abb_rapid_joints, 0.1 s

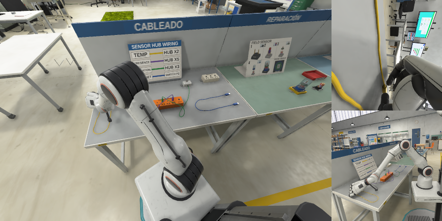R joints -17 33 106 16 -26 -69, 800 170 11, 72 -41 -56, 49 87 -1, 12, tips 24 43 155, 25 90 156, 9 61 105, -14 57 94, -30 56 85. Torso joints 447. Base. Camera 6 115 658, 53 -35 -77, -55 -84 0
MoveAbsJ [-16.9,32.7,106.3,16.2,-25.8,-68.6], vmax, fine, tool0;
g_MoveTo 11.8;
Set_thumb [24.1,42.8,154.6];
Set_index [24.6,90.3,156.4];
Set_middle [9.1,61.5,104.9];
Set_ring [-13.7,57.1,93.7];
Set_little [-30.2,55.6,84.5];
Set_torso [446.7];
Set_base [0.0,0.0,0.0];

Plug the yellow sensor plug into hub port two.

MoveAbsJ [-17.0,33.0,106.4,16.3,-26.1,-68.4], vmax, fine, tool0;
g_MoveTo 11.6;
Set_thumb [24.2,42.1,154.8];
Set_index [24.3,90.4,156.2];
Set_middle [8.9,62.0,104.9];
Set_ring [-13.7,57.1,93.9];
Set_little [-29.9,55.6,84.5];
